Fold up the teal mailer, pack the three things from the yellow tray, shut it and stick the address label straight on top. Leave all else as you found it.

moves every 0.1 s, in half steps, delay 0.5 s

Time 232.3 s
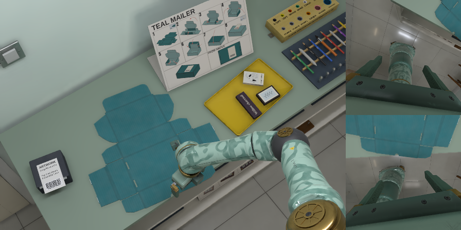C563 R507844365500600499570500572110e568750357 L469824291500600500571500571110e475781220

hold
B501498499
B505491497
B510482493
L503500505 B515474490
B519466487
B523458484
B526453482
B528450480
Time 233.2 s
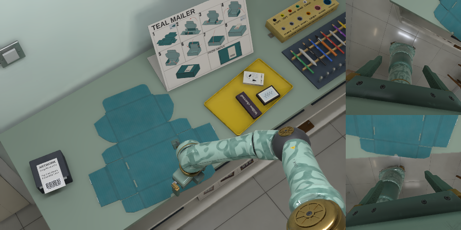C563 R508844366500600500570500571110e569750359 L470824293500600500571499570110e475781221

B530447479
B530445479
B530445479
B528448480
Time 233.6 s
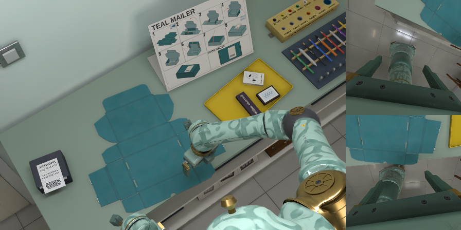C563 R518844385500600500573500568110e577750372 L477824312500600500574500567110e479782238

B526452481
B524457483
B521464486
B516471489
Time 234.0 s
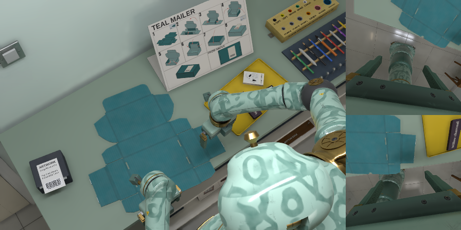C563 R534844410500600499577500564110e591750393 L488824340500600500578500563110e485782265

B511480492
B507489496
hold
hold
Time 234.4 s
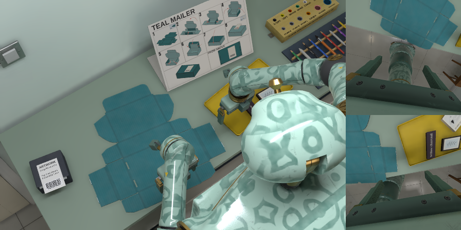C563 R549844431500600499580501559110e606750411 L500824363500600500581500558110e493781290

hold
hold
hold
hold
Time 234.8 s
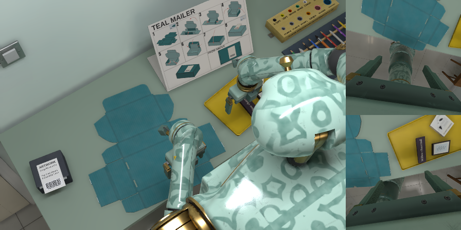C563 R555845439500600499582501558110e613750420 L504824372500600500582500557110e497781301

hold
R499498497
hold
hold
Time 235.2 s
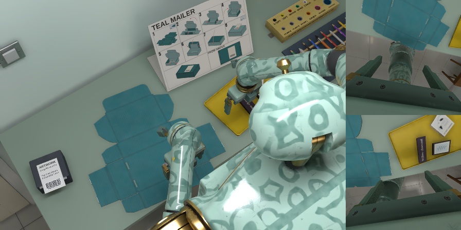C563 R554844438500600499582500558110e612750420 L504824372500600500582500557110e497782301

R487460488501504503500 L466480500502502501500
R472420476504508508497 L431458499506504500500
R465400470504508508500 L412448499507506498500
R463400470504508508500 L410450499506506500496
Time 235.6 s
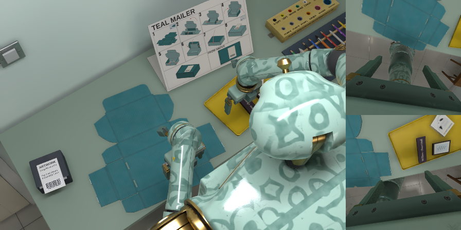C563 R554844438500600499582500558110e613750420 L503824372500600500582500557110e497782301

R465400470504508508500 L412450499506506500500e466496508
R467402471504510508496 L416450501506506500500
R467402471502510507500 L416450501506506502500
R465400470502508507500 L414450500506504502500e450488513
